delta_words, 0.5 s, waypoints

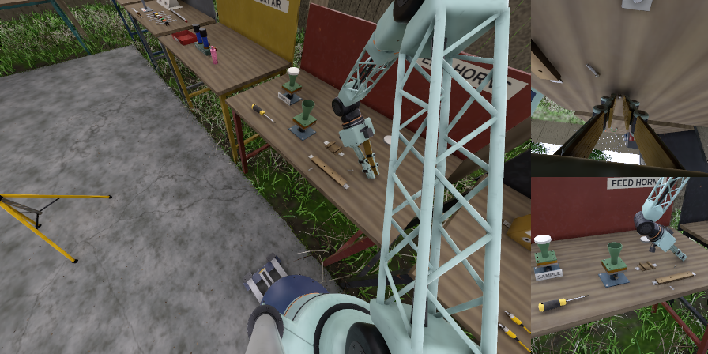R 500 682 475, 46 64 -61, 80 0 60, 18. Camera 710, 0 84 55, 100 0 0

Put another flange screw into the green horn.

R right 0 tipaway 0 close 18
